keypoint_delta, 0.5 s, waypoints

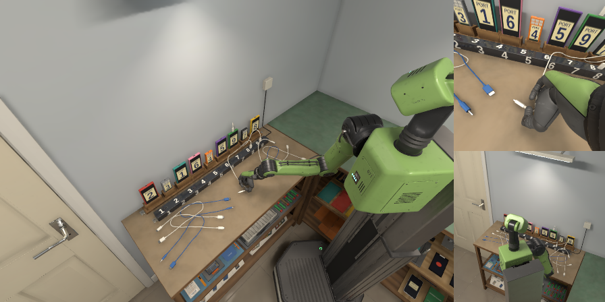R 64 1029 721, -21 93 -32, -54 16 83, 8, tips 17 30 106, 18 64 108, 7 43 74, -10 40 66. Base. Camera 1041, -2 72 70, 100 3 0

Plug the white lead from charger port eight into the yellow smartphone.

R513519499474490494478488486t500501501i500499499m500500500r500500500 B500500500
